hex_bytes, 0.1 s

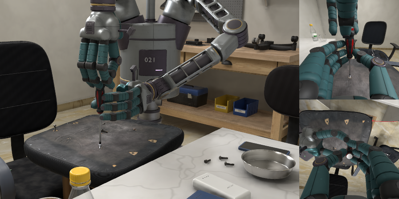R -155 244 1225, -1 100 0, -48 -1 -88, 20, tips 0 -23 231, 37 7 232, 0 25 234, -37 16 234. L -162 338 1238, -60 1 -80, -80 0 60, 18, tips 0 26 232, 37 -25 234, 0 -20 235, -37 -14 235. Camera 461, 0 25 97, 100 -1 0

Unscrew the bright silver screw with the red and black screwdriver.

7F17DA8017FE804553F988008008008008008008008008008008008008008038017FF800800FBA800800800800800800800800800800800800
